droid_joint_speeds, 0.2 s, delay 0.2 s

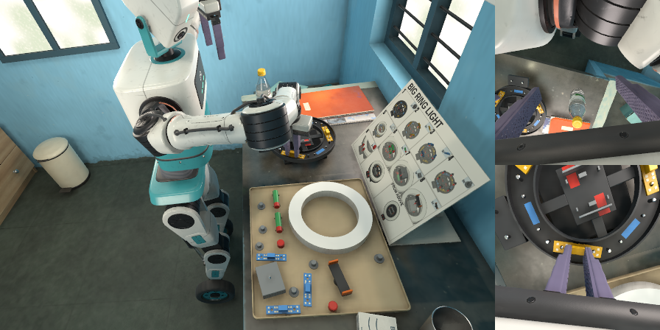R joints 111 29 -117 113 -81 61 15, 411 -80 73, 6 11 -99, 89 -46 0, 21. L joints 133 59 -69 132 -30 111 -69, 184 223 342, 0 0 -100, -35 93 0, 128. Torso joints 405. Base. Camera 294 -822 789, -4 70 -71, 99 -6 -11

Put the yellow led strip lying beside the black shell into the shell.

[0.00, 0.00, 0.00, 0.00, 0.00, 0.00, 0.00, 0.72, 0.00, 0.00, 0.00, 0.00, 0.00, 0.00, 0.00, 0.00, 0.000, 0.000, 0.000, 0.00]
